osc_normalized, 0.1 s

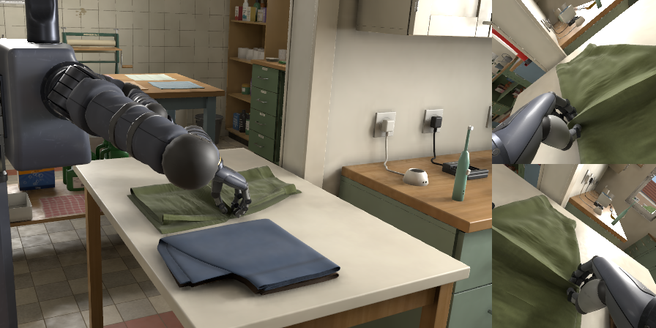R 414 -241 16, 3 9 -100, 100 -8 2, 8, tips 16 41 121, 21 62 124, 4 66 124, -13 63 122, -28 66 110. L 434 -7 17, 2 -2 -100, -100 1 -2, 11, tips 16 -40 121, 21 -63 124, 4 -69 124, -12 -65 121, -28 -67 109. Base. Camera -237 -1320 502, 52 81 -28, 85 -53 5

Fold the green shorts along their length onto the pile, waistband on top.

[0.000, 0.000, 0.000, 0.000, 0.000, 0.000, 0.74, -0.001, -0.012, 0.002, 0.000, 0.007, 0.005, 0.000, 0.000, 0.000, 0.000, 0.000, 0.000, 0.000, 0.000, 0.000, 0.000, 0.000, 0.000, 0.000, 0.000, 0.000, 0.68, -0.001, 0.009, 0.003, 0.000, -0.007, 0.009, 0.000, -0.007, 0.004, 0.000, 0.000, 0.000, 0.000, 0.006, 0.000, 0.000, 0.000, 0.000]
